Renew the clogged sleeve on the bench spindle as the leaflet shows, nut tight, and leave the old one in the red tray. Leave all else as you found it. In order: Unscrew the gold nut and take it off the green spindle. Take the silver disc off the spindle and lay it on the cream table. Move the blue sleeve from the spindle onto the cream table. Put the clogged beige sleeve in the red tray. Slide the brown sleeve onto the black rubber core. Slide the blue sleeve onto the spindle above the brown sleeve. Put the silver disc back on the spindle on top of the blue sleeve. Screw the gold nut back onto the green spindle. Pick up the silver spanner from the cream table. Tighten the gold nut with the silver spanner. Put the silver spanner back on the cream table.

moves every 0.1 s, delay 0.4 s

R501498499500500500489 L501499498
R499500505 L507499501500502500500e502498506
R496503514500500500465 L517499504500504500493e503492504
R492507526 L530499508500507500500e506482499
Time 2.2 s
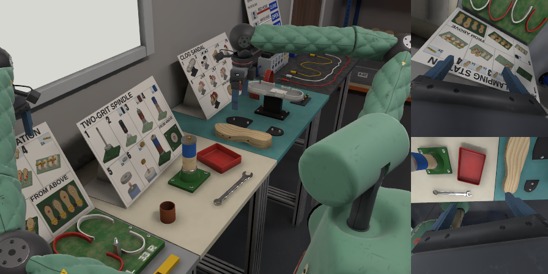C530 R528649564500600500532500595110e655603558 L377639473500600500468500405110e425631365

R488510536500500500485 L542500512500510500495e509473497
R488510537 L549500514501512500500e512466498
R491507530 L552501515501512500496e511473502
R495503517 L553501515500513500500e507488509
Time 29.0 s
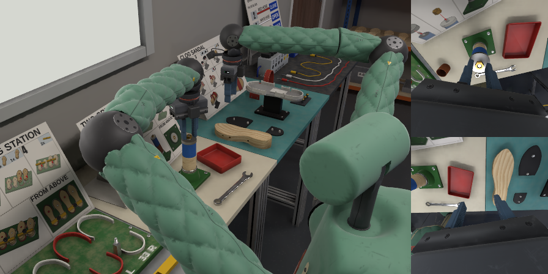C530 R521654583500600500532500595063e647606565 L487666533499600500592501539027e458600409

L502499499500557500500
L501499499500557500500
L500498498500555500500
L500498498500557500500
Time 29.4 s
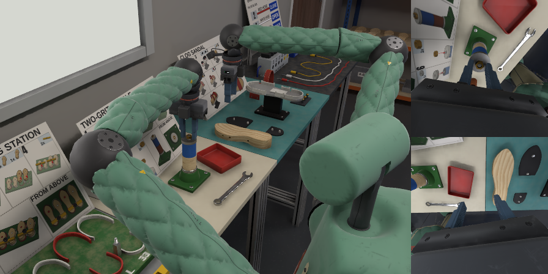C530 R521654583500600500532500595063e647606565 L486666533500600500591500459027e452610410

L501499499500556500500e498520510
L501499499500556500500
L501498499500555500500
L501499498500556500500
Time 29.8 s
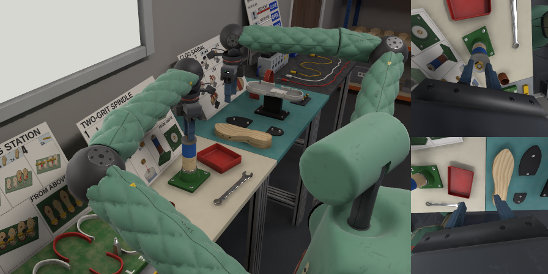C530 R522654583500600500532500595063e647606565 L486666533500600500530500405027e447620412

L501499498500556500500
L500499498500552501500
L500498499500538501500
L501498499500521500500
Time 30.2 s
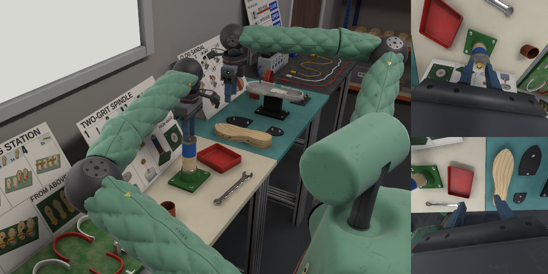C530 R522654583500600500532500595063e647606565 L487666533500600500450500414027e445627414

L501498499500510500500
hold
hold
L501498498500499500482
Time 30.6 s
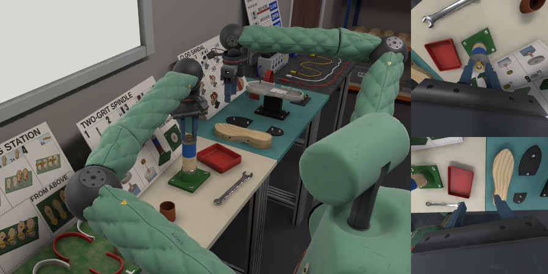C530 R521654583500600500532500595063e647606565 L486666533500600500405500469027e444633415

hold
hold
L501499499
hold
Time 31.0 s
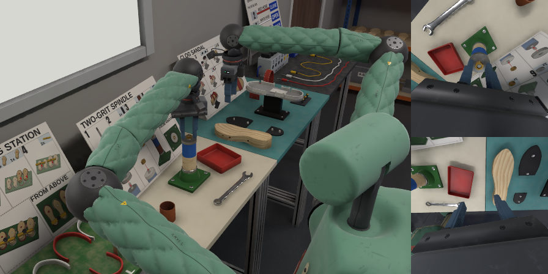C530 R522654583500600500532500595063e647606565 L486666533500600500403500477027e444634416

hold
L501499499500499500500
L501499499500493500500
L501499499500484500500
L501499499501466500500e504492502
L500499499501452500500
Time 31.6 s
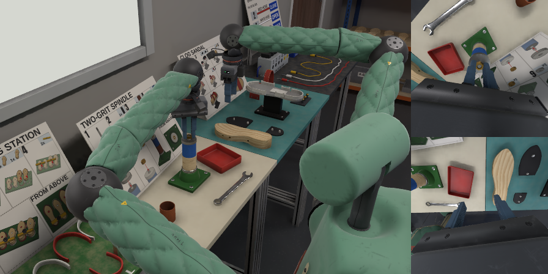C530 R522654583500600500532500595063e647606565 L487666533500600500403500476016e444634416

L500499499500446500500
L500499499500443500500
L500499498500443500500
L500499498500445500500
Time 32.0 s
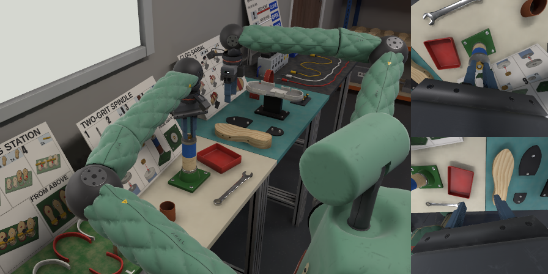C530 R521654583500600500532500595063e647606565 L487666533500600500413500451016e445631415

L500499498500444501500e508483501
L500499498500445501500
L500499498500444500500
L500499498500443500500e511482501
